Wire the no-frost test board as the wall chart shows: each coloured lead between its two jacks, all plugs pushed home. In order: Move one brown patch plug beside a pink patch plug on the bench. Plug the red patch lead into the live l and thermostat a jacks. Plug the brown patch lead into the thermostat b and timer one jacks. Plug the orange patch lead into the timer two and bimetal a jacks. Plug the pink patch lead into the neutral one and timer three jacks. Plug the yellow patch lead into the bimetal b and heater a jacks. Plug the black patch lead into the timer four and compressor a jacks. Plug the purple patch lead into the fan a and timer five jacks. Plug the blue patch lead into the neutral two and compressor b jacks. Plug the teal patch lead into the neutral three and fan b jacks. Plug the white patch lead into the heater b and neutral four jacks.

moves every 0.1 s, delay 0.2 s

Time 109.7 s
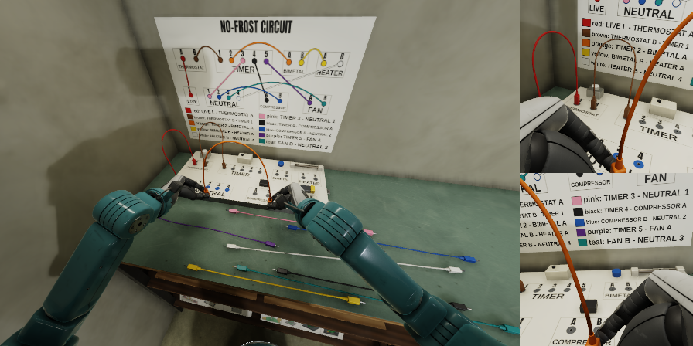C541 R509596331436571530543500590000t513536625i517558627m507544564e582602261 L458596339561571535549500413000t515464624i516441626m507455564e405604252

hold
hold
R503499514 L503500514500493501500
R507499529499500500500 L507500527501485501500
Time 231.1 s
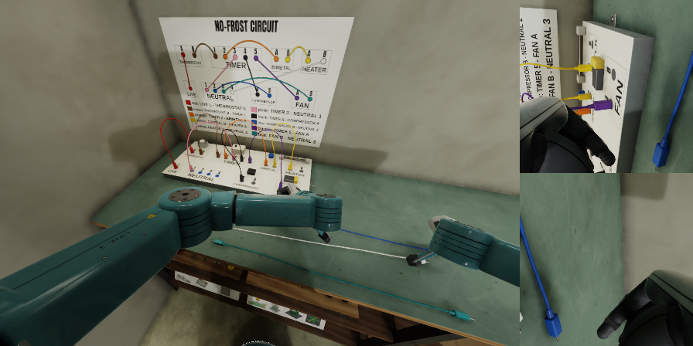C541 R629611306568571480529500596014t515526625i516567626m506543574e633556237 L512611341432571520472500404013t515473624i515433625m506456574e465569301

Re498514493
Re497516493
Re496516493
Re495518493
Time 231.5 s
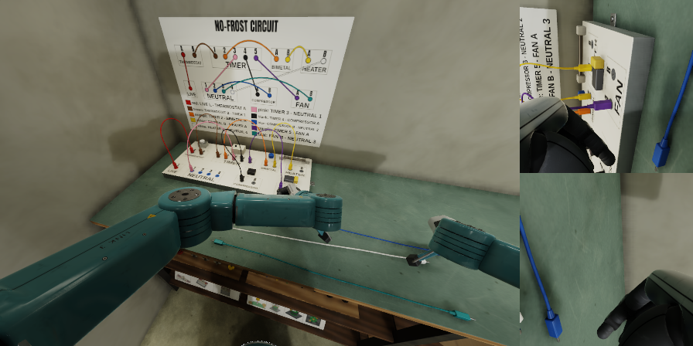C541 R629611306568571480529500596014t515526625i516567626m506543574e633558236 L512611341432571520472500404013t515473624i515433625m506456574e465569301

Re493521492
Re492524491
Re490526491
Re487530491
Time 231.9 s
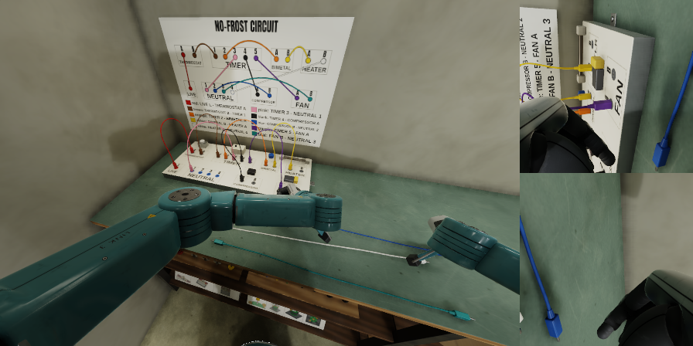C541 R629611306568571480529500596014t515526625i516567626m506543574e631566233 L512612341432571520472500404013t515473624i515433625m506456574e465569301

Re483532491
Re479534491
Re476535493
Re473536494
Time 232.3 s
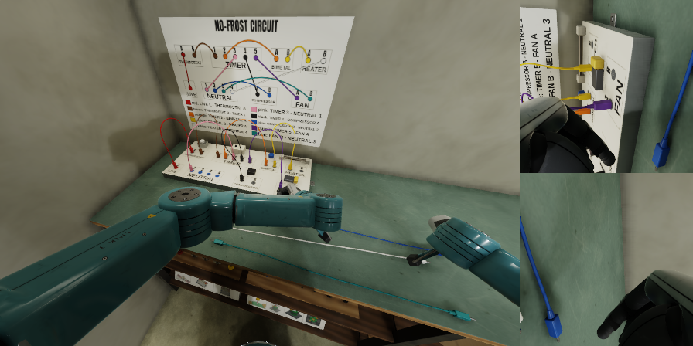C541 R629611306567571480529500596014t515526625i516567626m506543574e626577229 L512611341432571520472500404013t515473624i515433625m506456574e465569301

Re469536496
Re468532498
hold
R500500500e492507500
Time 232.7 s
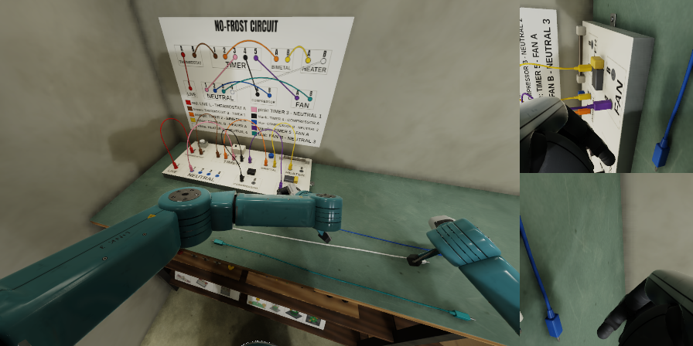C541 R629611306567571480529500596014t515526625i516567626m506543574e614592226 L512611341432571520472500404013t515473624i515433625m506456574e465569301

hold
hold
hold
R502513505t500503499i500497499 L501512504i500501500
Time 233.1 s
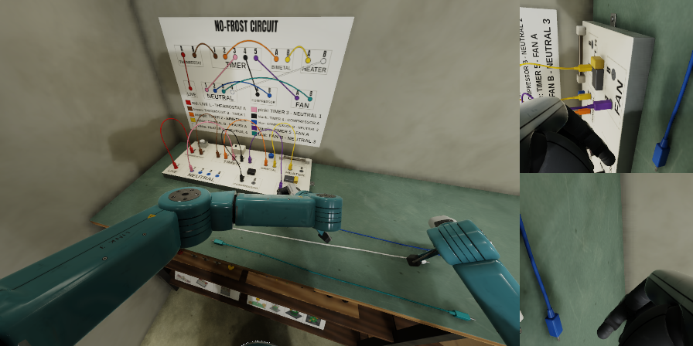C541 R629611306568571480529500596014t515526625i516567626m506543574e609597226 L512611341432571520472500404013t515473624i515433625m506456574e465569301

R503525509500499500500t500507498i500493498m500500498 L502524507t500495499i500505499m500500499
R503529509t500502500i500497500m500500499 L502529507t500498500i500502500m500501500
R502526507t500505499i500495499m500500499 L501525505t500497499i500503499m500501500
R501522504t501509498i501491498m500500497 L501522503t500493498i501507498m500500498
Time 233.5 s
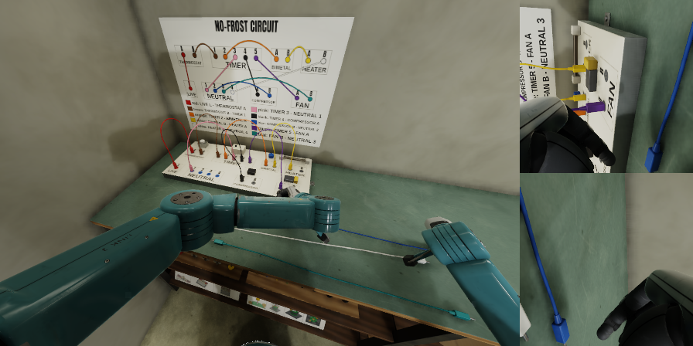C541 R630616307568571480528500596010t515529624i516565625m506543574e608598226 L512616342432571520472500404012t515472624i515434625m506456574e466571300

R500518502t500499501i499501501m500500501 L501518502t499500500i500501500m500499500
R500510500 L500511500t500496499i500504499m500499499
Rt500494502i499507502 Lt501493498i501507498m500500497
Lt501490497i501510497
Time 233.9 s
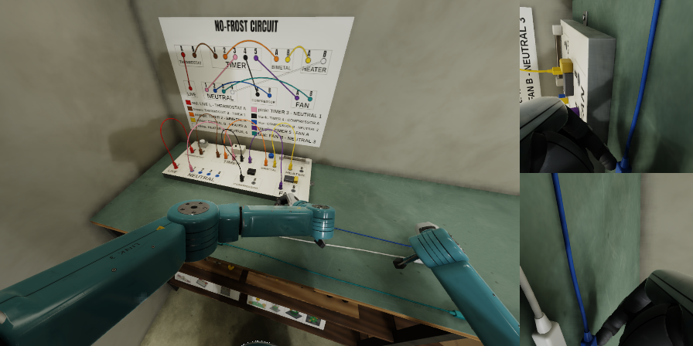C541 R630625309568571480528500596002t515534623i516559624m506543572e606600226 L513626344432571520472500404004t515467623i516439624m506457573e469575297

R501502501t500502500i500498500 Lt500497500i500503500m500500497
Rt501507500i501495500 Lt500500501i500501501m500500497
Lt500499500i500501500m500500497
Rt501506500i501494500 Lt501497499i501503499m500500497
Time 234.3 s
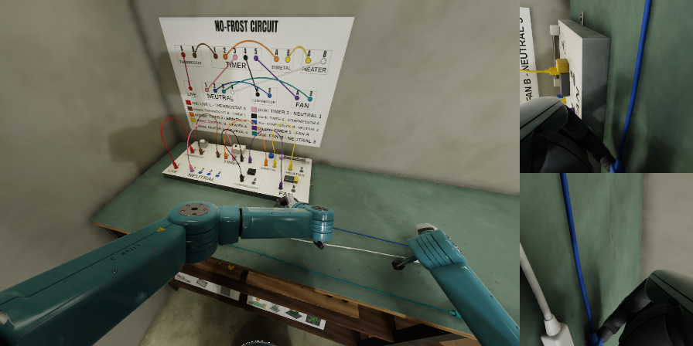C541 R630626310568571480528500596008t514529625i515562626m506543574e606600225 L513626344432571520472500404001t515465622i516442624m506456570e469575297

Rt500506500i501493500 Lt501495498i501504498m500500497
Rt501504499i501495499 Lt501493498i501505498m500500497
Rt501509497i502490496m500500498 Lt501493498i501507498m500500497
Rt502514494i503485493m500500497 Lt501492497i501508497m500499498
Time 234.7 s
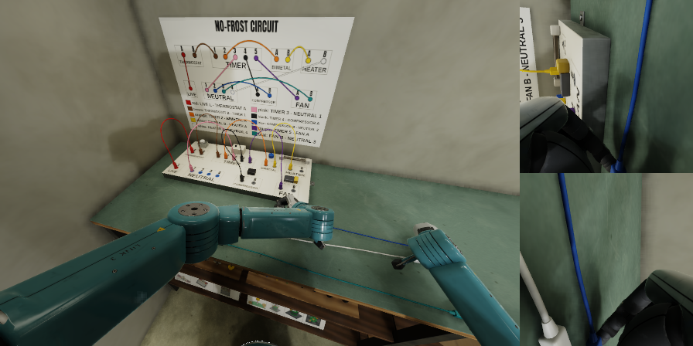C541 R630626310568571481528499596001t515535625i515559627m506543574e606600226 L513626344432571520472500404001t515465623i516442624m506456566e469575297

Rt502515494i503484493m500500497 Lt501492498m500499498
Ri503483494m500500497 Lt501491498i502509497
Rm500500497
Rm500500497
